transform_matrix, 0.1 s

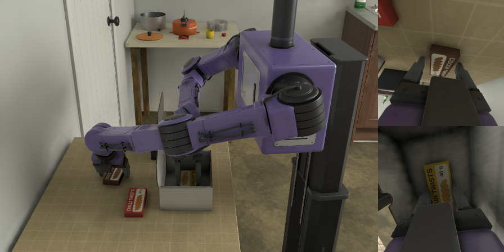R 299 -61 24, 3 26 -97, 99 -12 0, 54. L 540 -135 21, -10 -46 -88, 98 -22 0, 78. Base. Camera 412 1097 816, -9 -89 -46, -99 10 0
right matrix: 0.121 0.992 0.029 0.299 0.959 -0.125 0.256 -0.061 0.257 -0.003 -0.966 0.024; gripper: 0.054
left matrix: 0.190 0.976 -0.102 0.540 0.863 -0.216 -0.457 -0.135 -0.468 -0.001 -0.884 0.021; gripper: 0.078
base: 0.000 0.000 0.000

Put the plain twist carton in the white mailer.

right matrix: 0.122 0.992 0.030 0.299 0.958 -0.126 0.256 -0.061 0.258 -0.003 -0.966 0.023; gripper: 0.078
left matrix: 0.190 0.976 -0.102 0.541 0.863 -0.216 -0.457 -0.135 -0.468 -0.001 -0.884 0.021; gripper: 0.052
